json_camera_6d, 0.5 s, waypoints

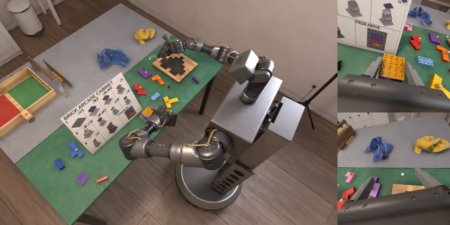R -93 -428 1575, -76 -3 65, 43 -78 46, 110. L -126 -5 1409, -65 -20 74, 65 -66 39, 63. Base. Camera 1297, 3 -49 -87
{"right": {"position": [-0.093, -0.428, 1.575], "rotation": [-0.495, -0.623, -0.606, 0.425, -0.782, 0.456], "gripper": 0.110}, "left": {"position": [-0.126, -0.005, 1.409], "rotation": [-0.406, -0.728, -0.553, 0.647, -0.656, 0.389], "gripper": 0.063}, "base": [0.000, 0.000, 0.000]}

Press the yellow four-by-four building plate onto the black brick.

{"right": {"position": [-0.093, -0.428, 1.575], "rotation": [-0.495, -0.623, -0.605, 0.425, -0.782, 0.456], "gripper": 0.110}, "left": {"position": [-0.124, -0.001, 1.414], "rotation": [-0.401, -0.730, -0.553, 0.650, -0.652, 0.390], "gripper": 0.053}, "base": [0.000, 0.000, 0.000]}
